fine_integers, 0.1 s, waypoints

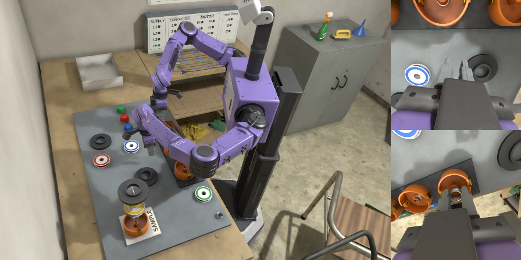R 441 -1 125, 0 0 -100, 20 -98 0, 24. L 470 190 87, -13 -2 -99, -19 98 0, 20. Base. Camera 399 1100 1078, -9 -73 -68, -100 4 9
44145,-146,12483,31253,3100,-42,2447,46999,19036,8695,2892,-29921,140,1980,0,0,0

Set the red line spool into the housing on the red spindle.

44055,-144,12504,31199,3125,16,16,46967,19101,8694,3030,-29916,151,1980,11,-1,-1194
